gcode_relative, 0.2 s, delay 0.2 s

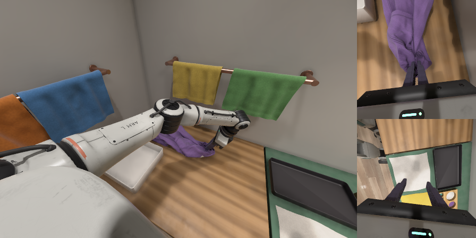R 407 -317 1013, 10 7 -99, 98 -17 9, 69. L 589 160 819, 1 37 -93, 99 11 6, 7. Base. Head 35 38. Camera 141 50 1355, 65 45 -62, 57 -82 0

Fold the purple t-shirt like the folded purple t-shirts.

T2 G91 G1 X5.0 Y-15.8 Z8.4 A-1.7 B-1.3 C-1.0 S4.5
